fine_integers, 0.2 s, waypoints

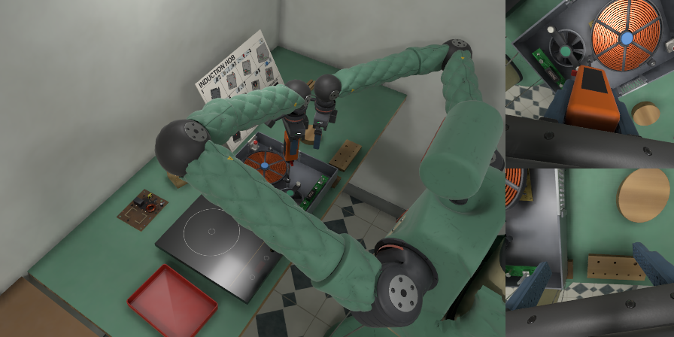R 578 -278 133, 0 0 -100, 39 -92 0, 110. L 578 -97 216, 0 0 -100, 78 -63 -1, 42. Base. Camera 1 787 1289, 42 -51 -75, -76 -64 0
57796,-27759,13290,30764,6196,53,10975,57756,-9719,21622,-28296,-13510,36,4195,0,0,0

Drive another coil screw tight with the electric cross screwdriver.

57745,-27762,13289,30769,6196,55,11000,57653,-9646,20640,-28320,-13540,82,3181,-3,1,0
